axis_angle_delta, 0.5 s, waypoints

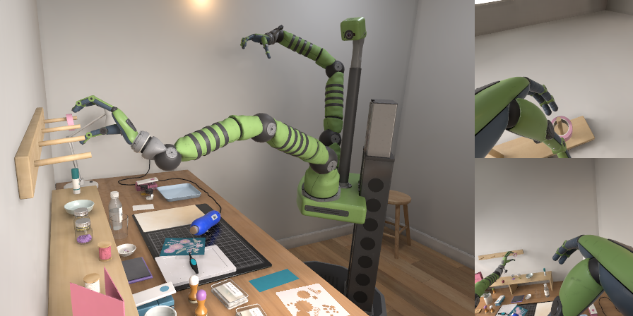R 456 -64 736, -12 75 -65, 83 43 35, 118, tips 15 -28 141, 23 110 144, 6 110 144. L 675 937 478, 91 39 -10, -8 -7 -99, 75, tips 15 4 144, 23 -86 144, 6 -86 144. Camera -25 1706 641, 29 -92 -25, -95 -31 3

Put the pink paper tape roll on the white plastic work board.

right position: -0.1 0.0 0.0; rotation: 0.61 -0.75 0.27 0.1
left position: 2.1 0.8 -0.2; rotation: 0.31 -0.69 0.65 0.3; gripper: 7.4; thumb: 0.0 0.1 -0.1; index: 0.0 0.0 0.0; middle: 0.0 0.0 0.0
